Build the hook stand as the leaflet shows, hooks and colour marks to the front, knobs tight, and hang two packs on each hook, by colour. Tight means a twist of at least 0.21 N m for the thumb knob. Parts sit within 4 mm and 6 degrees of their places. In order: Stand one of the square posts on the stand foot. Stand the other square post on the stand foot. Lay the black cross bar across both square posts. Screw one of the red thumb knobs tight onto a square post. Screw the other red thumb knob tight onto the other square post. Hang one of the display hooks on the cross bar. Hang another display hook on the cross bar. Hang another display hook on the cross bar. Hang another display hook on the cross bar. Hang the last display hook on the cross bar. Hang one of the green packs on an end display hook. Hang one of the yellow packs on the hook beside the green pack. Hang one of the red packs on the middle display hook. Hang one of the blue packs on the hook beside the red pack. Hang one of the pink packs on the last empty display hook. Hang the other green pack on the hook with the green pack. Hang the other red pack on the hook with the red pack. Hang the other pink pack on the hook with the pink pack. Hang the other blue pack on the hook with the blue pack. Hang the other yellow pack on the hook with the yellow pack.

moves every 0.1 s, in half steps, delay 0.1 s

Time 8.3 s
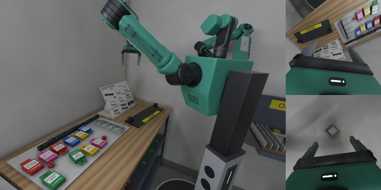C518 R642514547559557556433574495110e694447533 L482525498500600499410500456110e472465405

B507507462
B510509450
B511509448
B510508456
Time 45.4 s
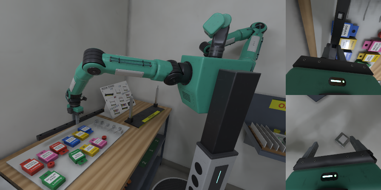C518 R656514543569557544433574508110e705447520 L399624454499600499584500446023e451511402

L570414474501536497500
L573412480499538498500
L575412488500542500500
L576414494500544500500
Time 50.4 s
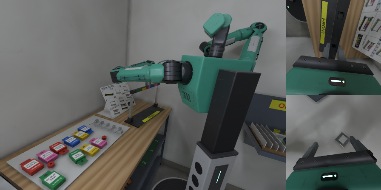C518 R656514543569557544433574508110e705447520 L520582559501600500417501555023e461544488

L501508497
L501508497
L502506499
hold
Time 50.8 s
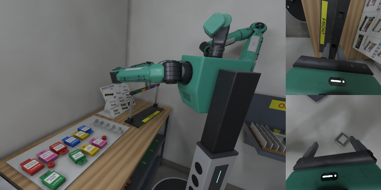C518 R656514543569557544433574508110e705447520 L520585559501600500417501555023e461546488

hold
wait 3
L503494496
hold
hold
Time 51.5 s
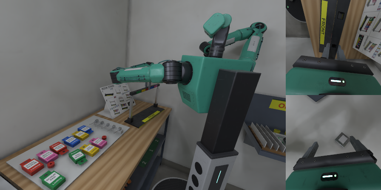C518 R656514543569557544433574508110e705447520 L520585559501600500417501555023e461546488

hold
L501498497
L501504497
L501508497
L501508497
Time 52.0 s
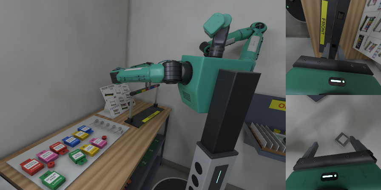C518 R656514543569557544433574508110e705447520 L520586559501600500417501555023e461546488

L501508497
L501508497
L501508497
L501508497
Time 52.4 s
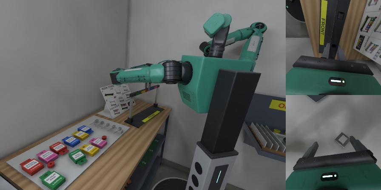C518 R656514543569557544433574508110e705447520 L520589558501600500417501555023e461547487

L501508497
L501506497
L501506497
L501508497
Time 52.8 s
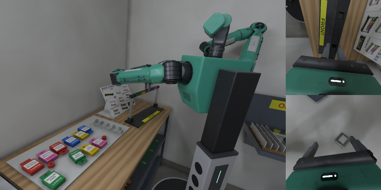C518 R656514543569557544433574508110e705447520 L520591558501600500417501555023e461548487

L501508497
L501506497
hold
L502496499
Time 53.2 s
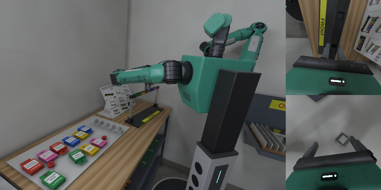C518 R657514543569557544433574508110e705447520 L520592558501600500417501555023e461549486

hold
hold
hold
hold
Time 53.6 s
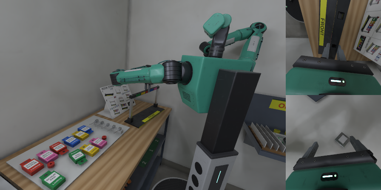C518 R656514543569557544433574508110e705447520 L520592559501600500417501555023e461549487

hold
L501498497500502500516
hold
hold
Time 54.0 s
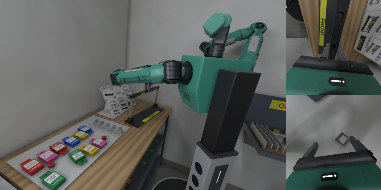C518 R656514543569557544433574508110e705447520 L520592558501600500417501556036e461549486

hold
L503488496
L503470496
L496454493500492500500
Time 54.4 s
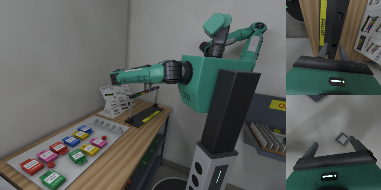C518 R656514543569557544433574508110e705447520 L520590558501600499417501556039e461548487

L483442484500480500500
L463444468500462500500
L443456451500442500500
L430462440500430500500
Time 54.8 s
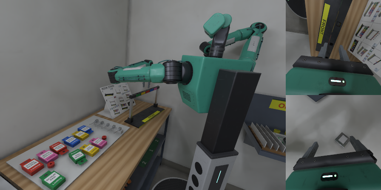C518 R657514543569557544433574508110e705447520 L514579554501600500407501537039e458544483

L427464439500426500500
L426464437500424500500
L427466439498424501500e468472417
L427466439498426501500e472468416
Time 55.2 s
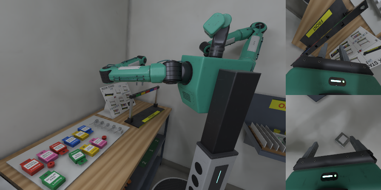C518 R656514543569557544433574508110e705447520 L496571538501600501403501474039e448538461

L427464439500426500500
L426464437500424500500
L425462438500424500500
L427464439500426500500
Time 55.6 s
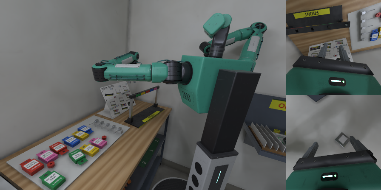C518 R656514543569557544433574508110e705447520 L480563525500600501433501426039e445531441

L427464439500426500500
L427464439500424500500
L426464437500424500500
L428464436500426500500
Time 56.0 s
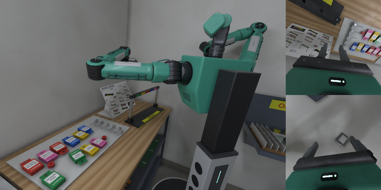C518 R656514543569557544433574508110e705447520 L463556511500600501484501401039e445525422

L429466438500428500500
L433482433500436500500
L447510429500450500500
L454532420498462501500
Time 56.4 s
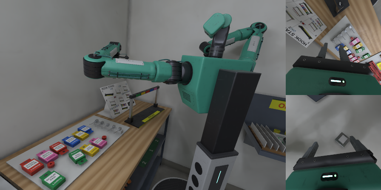C518 R656514543569557544433574508110e705447520 L449553497500600501531501405039e450519404

L458546416498468501500e535470412
L460552415500468500500e540470416
L460552415500466500500e541470424
L460552415500464500503e542472433
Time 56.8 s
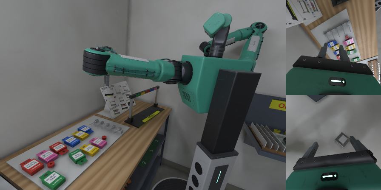C518 R656514543569557544433574508110e705447520 L440565478500600501554501416039e459511386

L461552417501462502500e541476440
L461554417501462502500e538480448
L460556415500460500500
L460556415500456500500
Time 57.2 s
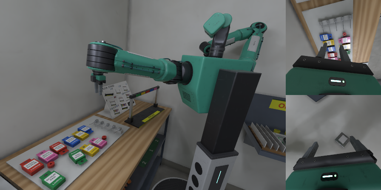C518 R656514543569557544433574508110e705447520 L431577460499600501576501435042e468507374

L461554417500454500500
L463554416500454500500
L463556416500452500500
L463558416501450502500e516502483
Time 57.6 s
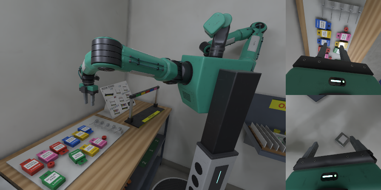C518 R656514543569557544433574508110e705447520 L422590441500600501594501466042e474504369

L464558418499448503500e512508485
L463558418498446501500
L463560418500446500500
L466562418500444500500
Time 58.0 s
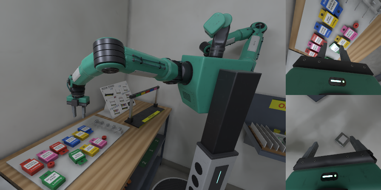C518 R656514543569557544433574508110e705447520 L415602425499600500600501501042e475505367

L466562418500442500500
L466562418501442502500e494524501
L467562420501442502500e492528502
L469562419500440500500e488532507
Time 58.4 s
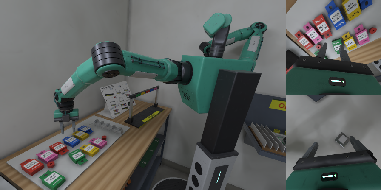C518 R656514543569557544433574508110e705447520 L407618405499600500587501548042e474510367

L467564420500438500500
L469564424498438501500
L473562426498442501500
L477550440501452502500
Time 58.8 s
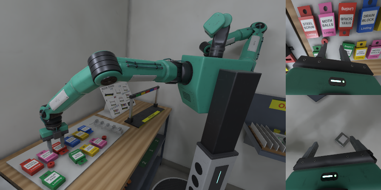C518 R656514543569557544433574508110e705447520 L401631390500600499561501579042e471516369

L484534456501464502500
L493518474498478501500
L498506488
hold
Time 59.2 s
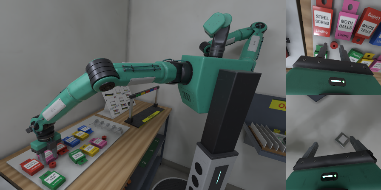C518 R656514543569557544433574508110e705447520 L398638382500600499541501591042e468523372

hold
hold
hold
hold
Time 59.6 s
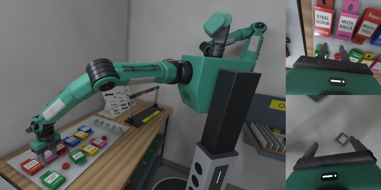C518 R656514543569557544433574508110e705447520 L398638382500600499541501591042e468523372

hold
L508492494500522500500
L514488488500544500500
L522486486502556499500
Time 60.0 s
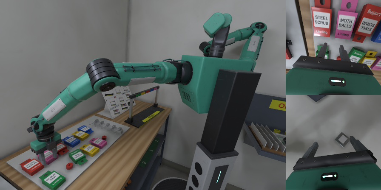C518 R656514543569557544433574508110e705447520 L398637381500600498551502586042e469522371

L527486488502564499500
L534486491500566500500
L538488496500566500500
L545492499500566500500
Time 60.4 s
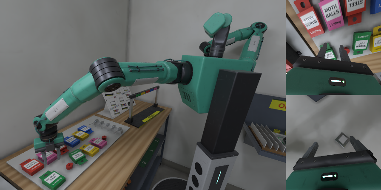C518 R656514543569557544433574508110e705447520 L405635379500600499588501548042e476520364

L551496503500566500500
L560500507500564500500e533490472
L564502509499560498500e530490475
L550506510499544498500e522498482
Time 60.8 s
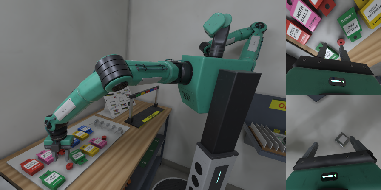C518 R656514543569557544433574508110e705447520 L417635381500600499600500501042e483517358

L533510507502528499500e512504489
L517508502502514499500e502498499
hold
hold
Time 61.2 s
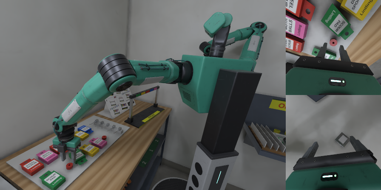C518 R656514543569557544434574508110e705447520 L422637382500600499599500488042e484517357

hold
L504512498500498500500
L504528498
L502536499500498500500
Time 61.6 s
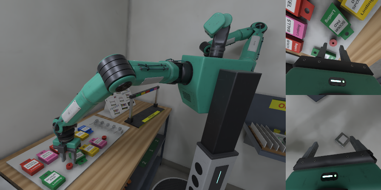C518 R656514543569557544433574508110e705447520 L422639382500600499599500489042e484518357

L502536499
L502530499
L503520501
L502508499
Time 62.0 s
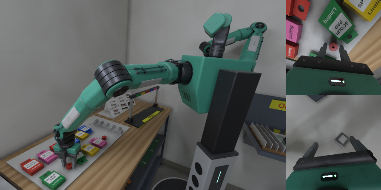C518 R656514543569557544433574508110e705447520 L422646382501600499599499489042e481522359

hold
L502498499
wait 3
L503498501
hold
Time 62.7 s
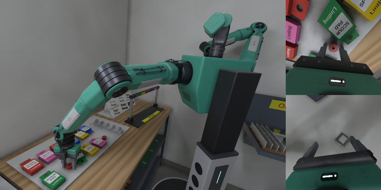C518 R656514543569557544433574508110e705447520 L422647382500600499599499489042e481523360

hold
hold
L502498499500500500460
L502498499500500500460
L502498499500500500467
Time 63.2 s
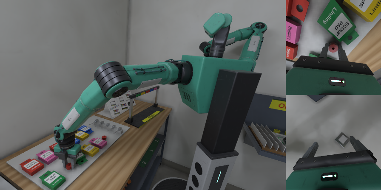C518 R656514543569557544433574508110e705447520 L422647382501600499599499489029e480523360

hold
L502488499
L502472499
L507454505500504500500e516476487
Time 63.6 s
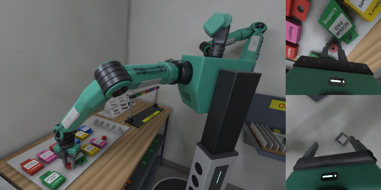C518 R656514543569557544433574508110e705447520 L422645382501600499599499489029e481522359

L511440517501512502500
L520438537501526502500
L530444561500542500500
L536450578500550500500
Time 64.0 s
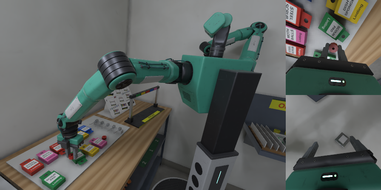C518 R656514543569557544433574508110e705447521 L424634388500600499597500475029e484515357

L539450583500554500500
L541450582499554498500e500476504
L542448584501552497500
L543448581502550499500
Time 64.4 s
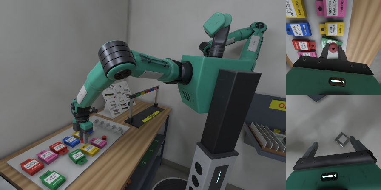C518 R656514543569557544434574508110e705447520 L433622409500600499576499435029e484507359

L545448581500548500500
L545448582500546500500
L545450582502544499500e489494510
L547450581502544499500e485500515
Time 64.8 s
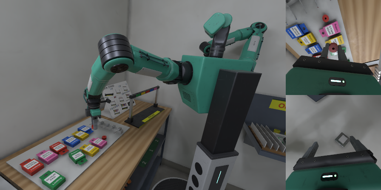C518 R656514543569557544433574508110e705447520 L442611428500600499549499413029e481503362

L546450580500542500500e479500520
L548450579500540500500e475502525
L550450582500540500500e472508524
L550450582502538499500
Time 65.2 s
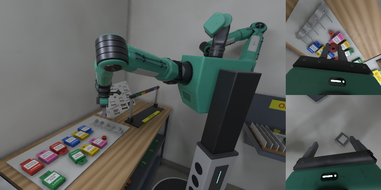C518 R656514543569557544433574508110e705447520 L450601443500600499523499403029e478503365

L550452582502536499500
L552454581500536500500
L552456581500534500500
L552456581500532500500
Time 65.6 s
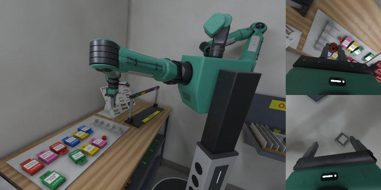C518 R656514543569557544433574508110e705447520 L460591462499600499495499400029e470506373

L553458583500532500500e447538566
L553460583499532498500e445544576
L553460583502530499500
L555464584502528499500
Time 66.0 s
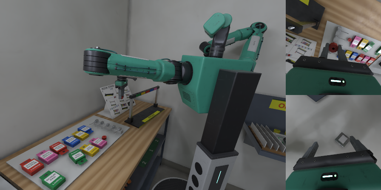C518 R656514543569557544433574508110e705447520 L472581483500600499469499405029e455515392

L555466584500528500500
L554468582500526500500
L553470579500524500500
L543476565500520500500
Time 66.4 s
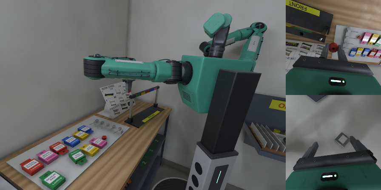C518 R656514543569557544433574508110e705447520 L482576499500600499453499412029e448522410

L530484545502512499500
L519490524502506499500
hold
hold
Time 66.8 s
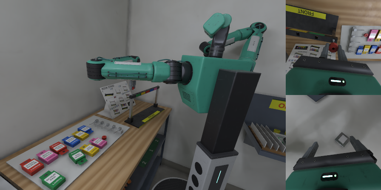C518 R656514543569557544433574508110e705447520 L487573509500600500445500416029e445527426

hold
hold
L502510499
L502520499
